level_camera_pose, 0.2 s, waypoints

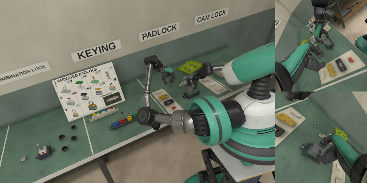R 283 775 956, 2 100 0, -40 1 92, 31, tips 15 24 124, 23 70 125, 6 70 125, -10 43 56, -22 42 51. L 115 681 916, 0 100 1, -91 1 -41, 19, tips 15 -30 124, 24 -64 126, 6 -64 125, -10 -40 66, -22 -39 59. Camera 1701, -8 62 78, 99 13 0
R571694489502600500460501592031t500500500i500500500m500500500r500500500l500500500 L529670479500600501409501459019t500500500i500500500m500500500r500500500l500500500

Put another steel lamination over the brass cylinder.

R571695489502600500460501592017t501516496i499492498m499493497 Lt500499500m500499500
